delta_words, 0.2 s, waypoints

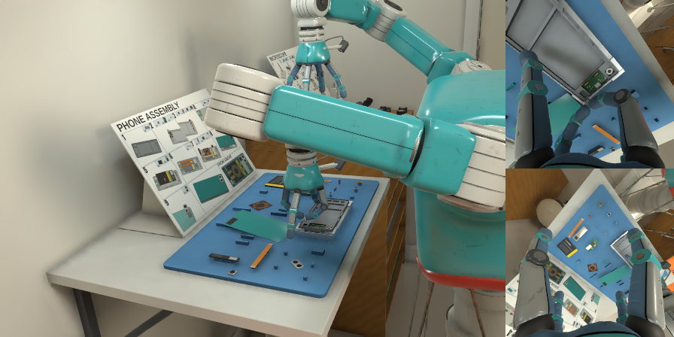R 135 215 1122, 0 100 0, -40 0 -91, 126, tips 0 -73 123, 72 0 123, 0 72 123, -72 0 123. L 74 431 869, 0 100 -1, 91 0 -42, 3, tips 0 8 112, 88 0 115, 0 -9 112, -90 0 113. Base. Camera 480, -3 33 94, 100 9 0

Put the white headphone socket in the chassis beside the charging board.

R right 0 L down 8 away 8 tipaway 0 close 2t500498499i504500496m500503497r500500500 B500500500
